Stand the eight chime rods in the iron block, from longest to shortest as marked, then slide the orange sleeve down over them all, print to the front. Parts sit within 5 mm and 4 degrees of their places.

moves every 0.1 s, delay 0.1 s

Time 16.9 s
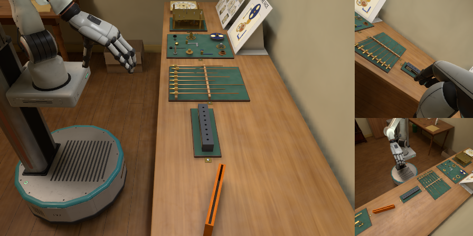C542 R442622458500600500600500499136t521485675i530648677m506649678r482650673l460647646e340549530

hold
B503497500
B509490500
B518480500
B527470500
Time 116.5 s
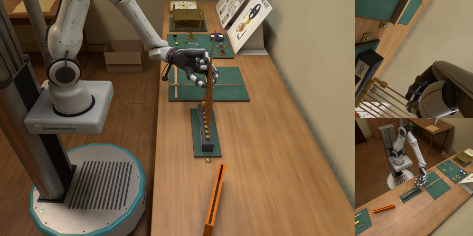C542 R530643458523499403597498523000t521556676i534576678m509577677r486560579l469560572e430554486

R500503499499500497500
hold
R499500499
hold
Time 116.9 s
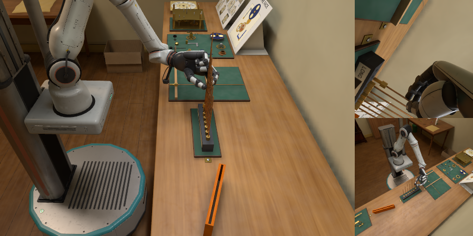C542 R530644458523498403597496523000t521556676i534576678m509577677r486560579l469560572e432555487

hold
R499499499
R499500499
hold
R499501499
R499502500
R499502500
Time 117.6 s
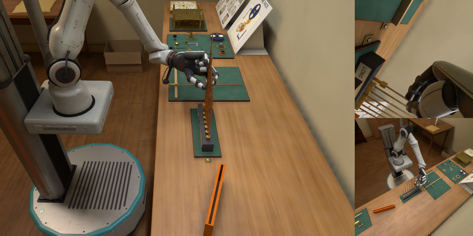C542 R530645458523498403597496523000t521556676i534576678m509577677r486560579l469560572e432556488

R500501499
R499502499
R499503499
R499503499
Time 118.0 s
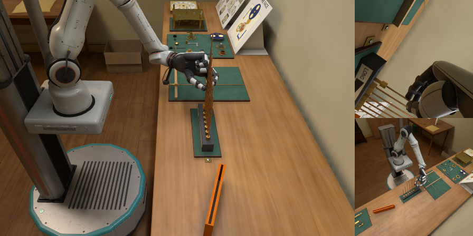C542 R530646458523498403597496523000t521556676i534576678m509577677r486560579l469560572e433556488

R499504499
R499504499
R499504500
R499504499
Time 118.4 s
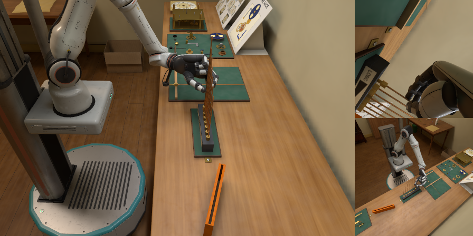C542 R530648458523498403597496523000t521556676i534576678m509577677r486560579l469560572e435557489

R499505499
R499504499
R500503499
hold
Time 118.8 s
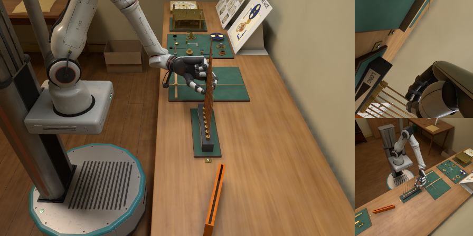C542 R530650458523498403597496523000t521556676i534576678m509577677r486560579l469560572e436559490

R499500499
hold
Rt502514495i498494498r500501500
Rt501511496i499496498m499496498
Rt500504499i500498500m500499500
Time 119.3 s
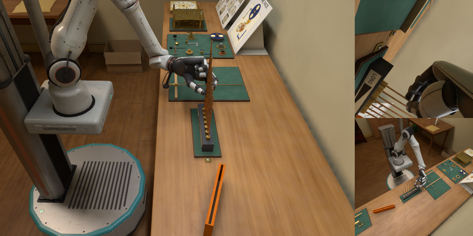C542 R530650458523498403597496523000t521556676i534576678m509577678r486561580l469560572e437559490

R499500499t500499500i501500500m500501500r500499500
Rt500498500i500501500
R499499500t500498500i499502500m500502500
R499496502t500498500i499503500m500502500
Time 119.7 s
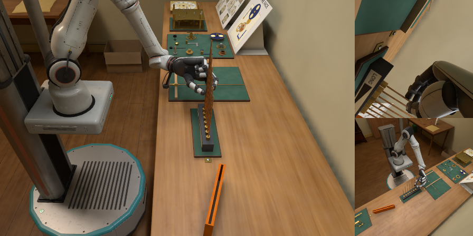C542 R530651458523498403597496523003t521554676i534577678m509578678r486560580l469559572e437559490

R498492504m500502500
R497487508t500498500i500504500m500503500r500499505l501498504
R496482511501499500500t501499500i500502500m500501500l500498504
R495480514503498502500r500496506l501497508
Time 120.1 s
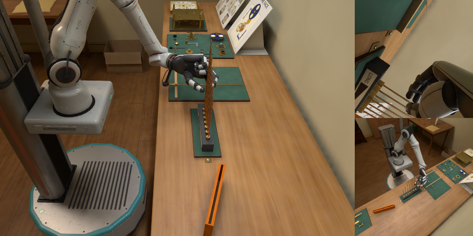C542 R529647461523498403597496523008t521552676i533581678m509581678r486559583l469558575e432556489

R495479516504496505500r500499508l500499505
R495480516506494508500r500500506l501500504
R494484515508493510500r500501505l501500502
R494487514509492512500r500500503l501500502
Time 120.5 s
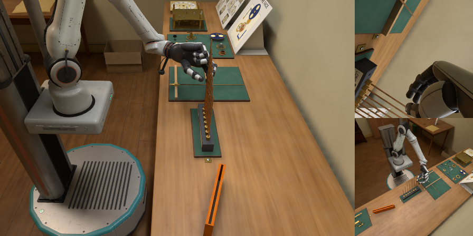C542 R527638469531509405595504531008t521552676i534582678m509581678r486557592l469556581e417549483

R495489515510490512500l500500502
R495491516511490512500l500500502
R495493516511490513500
R496495516511490513500l501499501
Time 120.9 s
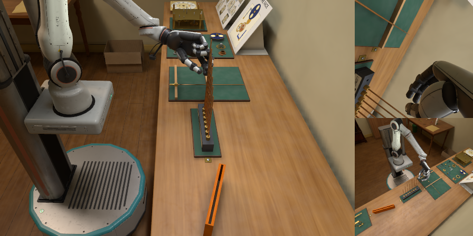C542 R526636475540525412588515544008t521552676i533582678m509581678r486557593l469556584e402546473

R497497516511490513500
R497499516511491513500
R498500517511491513500
R498501517511490512500
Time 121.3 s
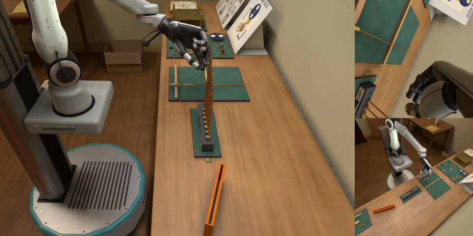C542 R525636484545545423577524559008t521552676i533582678m509581678r486557594l470555584e393545468

R499503516511490512500
R499504514510491512500
R500506513509492511500
R500507511509493510500
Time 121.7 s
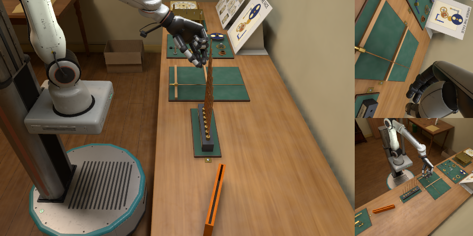C542 R524639492546563437563527573008t521552676i533582678m509581678r486557594l470555584e391545467

R500508510509493510500
R500508510508493510500
R500510510508493511500
R500512510509492512500
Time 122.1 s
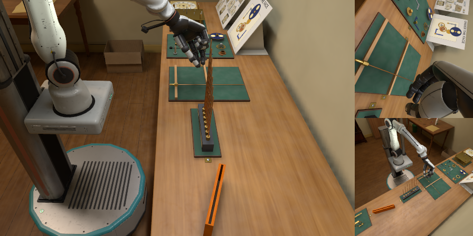C542 R524643499541577452548527584008t521552676i533582678m509581678r486557594l470555584e395545469

R500514510509492512500
R500516510510491513500
R500519510511490514500
R501520509511490514500
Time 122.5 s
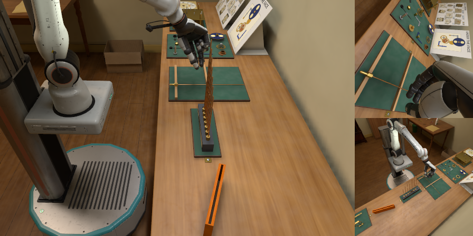C542 R524649504534588466533523591008t521552676i533582678m509581678r486557594l470555584e405546471

R501521508510491513500
R501522506510491513500
R501523504510490514500
R502524503511490514500
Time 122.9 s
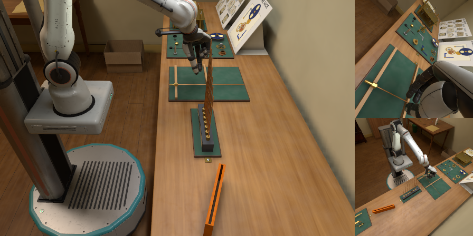C542 R524659509520596483516514598008t521552676i533582678m509581678r486557594l470555584e421549472

R501523502510491513500
R501521501508493511500
R500516500506495508500
R500510499505496506500
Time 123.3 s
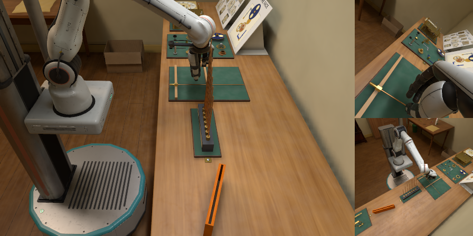C542 R524668510505600497502503600008t521552676i533582678m509581678r486557594l470555584e436556472

R499505499
hold
hold
R499500499500500500500
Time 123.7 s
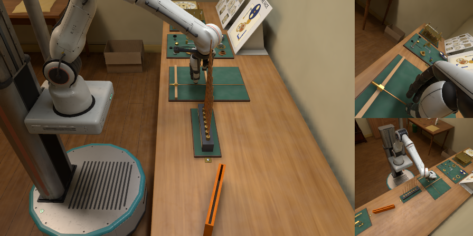C542 R524670511501600500499500600008t521552676i533582678m509581678r486557594l470555584e439557471

R499503500500499500500
R499507501500498500500
R498511501
R498514500500499500500
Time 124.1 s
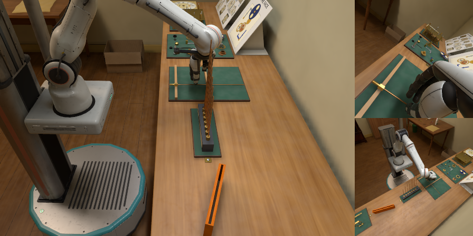C542 R524673511501600500497500600008t521552676i533582678m509581678r486557594l470555584e441558472

R498512500500499500500
R499509499t500502500i500497500m500497500
Rt500504500i500495500m500495500
R500501499t500504500i500494500m500495500
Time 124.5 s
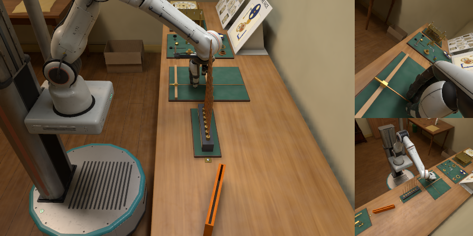C542 R524678511500600500496500600006t521553676i534580678m509579678r486557594l470555584e443560472

Rt500504500i500494500m500495500
Rt500503499i500498499m500499499
Rt501508497i499497498m499497498r500500497l500501497
Rt501514495i498495497m499495497r500500496l501500496
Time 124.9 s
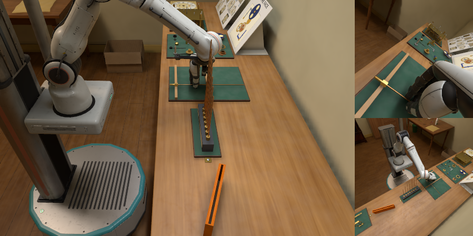C542 R524678511501600500496500600000t522555676i534576678m509576678r486557593l470556584e443560472

Rt501514495i498494497m499494497r500500496l501501496
Ri498493498m500493497r500500496l501501496
Rt501510497i499494498m500495498l501500498
Rt500503499i500498499m500498499r500500501l500499501
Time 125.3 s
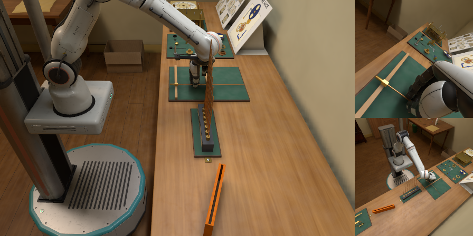C542 R524678511501600500496500600000t522556676i533577678m509576678r486557587l470557578e443560472

R498498499t500499500i500501500m500501500r500500503
Rt500499500i500502500m500502500l500500502
hold
R499499500
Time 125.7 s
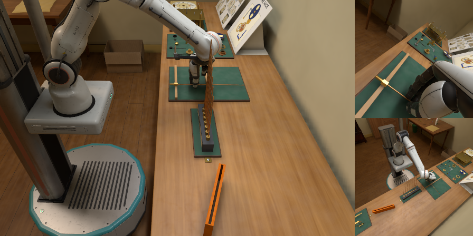C542 R524678511501600500496500600003t521554676i534578678m509578678r486557590l470556581e442559472

Rt500502500i500497500m500497500r499500504l500499504
Rt500504500i500495500m500495500
R500499499t500499500i500499500m500499500
Rt501505498i499498498m500499498r500501499l501501499
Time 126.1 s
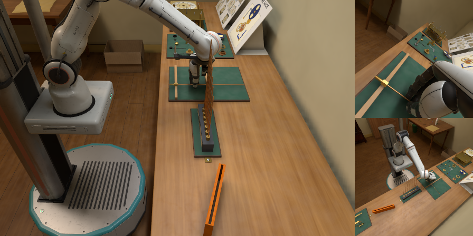C542 R524677511501600500496500600001t521554677i534577679m509576679r486557594l469555585e443559472

Rt501512496i499496498m499497497r500500496l501501496
Rt501515495i499494498m499494497r500500496
Rr500500496l501501496
Rr500500496l501501496
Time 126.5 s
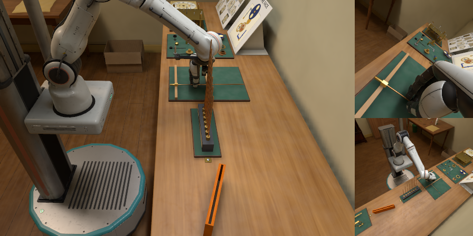C542 R524678511500600500496500600000t521556676i534577678m509577677r486557590l470556581e443559472

Rr500501496
R499498500i498494497r500501496l500501497
R499496500r500501496l500501497
R500492499
